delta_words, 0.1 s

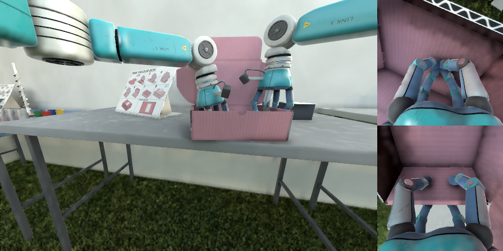R 246 64 377, 1 100 0, 73 -1 68, 34, tips 0 -29 124, 30 0 124, 0 18 124, -19 0 123. L 88 105 374, 26 96 -1, -45 11 -89, 1, tips 0 7 118, 6 0 120, 0 -7 120, -6 0 119. Base. Head 10 14. Camera 117, 0 25 97, 100 0 0

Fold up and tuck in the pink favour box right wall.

R right 3 down 1 away 1 tipaway 0 close 18t500502499i499500500m500494500r505500500 L left 1 down 14 tipleft 1 close 1t500500501i494500497m500508496r504500498 B500500500
